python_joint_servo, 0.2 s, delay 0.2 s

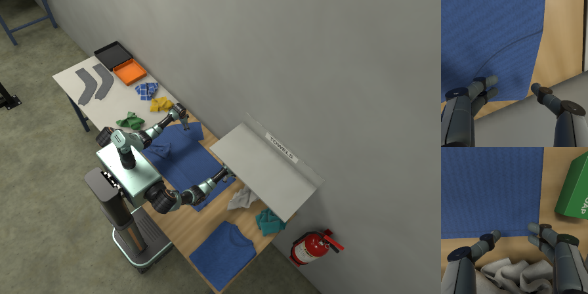R joints 34 2 67 2 -100 -1, 590 -256 51, -1 0 -100, 100 0 -1, 44, tips 0 -31 145, 12 30 147, -12 31 147. L joints 33 3 71 3 -89 -122, 647 264 78, 26 0 -97, 50 86 14, 55, tips 0 37 145, 12 -35 147, -12 -35 147. Torso joints 761. Base. Camera -187 -703 1944, 41 30 -86, 72 -69 10
right.servo_j([0.589, 0.038, 1.161, 0.033, -1.754, -0.020])
right.gripper.move(0.044)
right.move_thumb(0.000, -0.031, 0.145)
right.move_index(0.012, 0.030, 0.147)
right.move_middle(-0.012, 0.031, 0.147)
left.servo_j([0.582, 0.055, 1.234, 0.049, -1.555, -2.132])
left.gripper.move(0.055)
left.move_thumb(0.000, 0.037, 0.145)
left.move_index(0.012, -0.035, 0.147)
left.move_middle(-0.012, -0.035, 0.147)
torso.move(0.761)
base.move(0.000, 0.000, 0.000)

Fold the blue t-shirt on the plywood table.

right.servo_j([0.603, 0.037, 1.135, 0.031, -1.740, -0.021])
right.gripper.move(0.045)
left.servo_j([0.590, 0.057, 1.217, 0.052, -1.539, -2.159])
left.move_index(0.012, -0.036, 0.147)
left.move_middle(-0.012, -0.036, 0.147)
